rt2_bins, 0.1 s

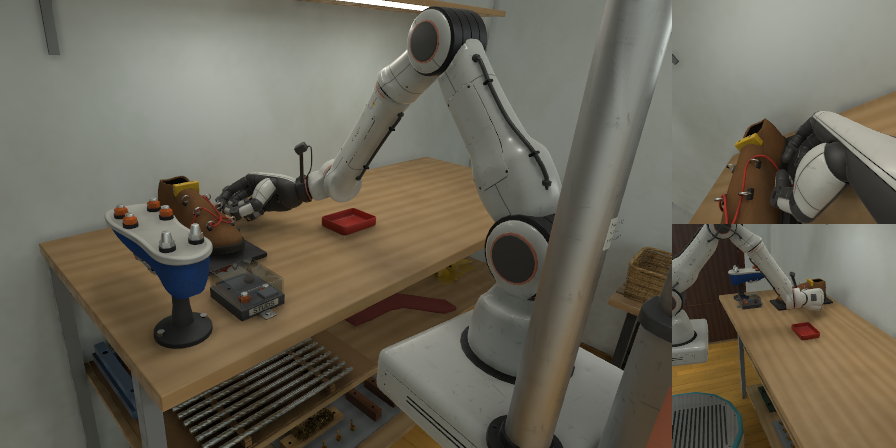R 716 224 59, 6 91 -41, 100 -6 1, 4, tips 24 48 155, 25 86 157, 9 62 105, -14 57 94, -30 56 85. Base. Camera -253 597 445, 75 -55 -37, -58 -82 4

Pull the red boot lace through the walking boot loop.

0 131 132 126 128 130 137 247 128 128 128 128 128 128 128 128 128 128 128 128 128 128 128 128 128 128
